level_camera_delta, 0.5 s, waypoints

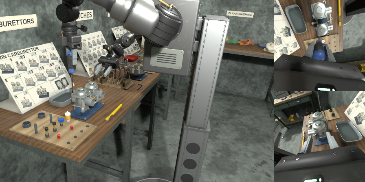R -172 420 1186, -33 42 -84, -93 0 37, 48. L -274 299 991, 3 100 3, 69 0 -72, 33. Base. Camera 1428, 3 40 92, 100 -6 0

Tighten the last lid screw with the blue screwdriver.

R499500500501499501500 L501504494500636499467 B500500500
